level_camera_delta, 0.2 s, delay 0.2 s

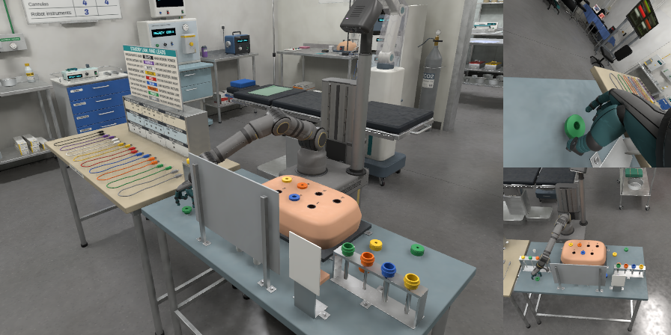R -293 716 1287, 0 100 0, -95 0 31, 38, tips 12 5 105, 13 73 106, 5 37 62. Base. Camera 757, -2 40 92, 100 4 0

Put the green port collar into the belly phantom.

R500510500500500500495t500503500i500496500m500500500 B500500500
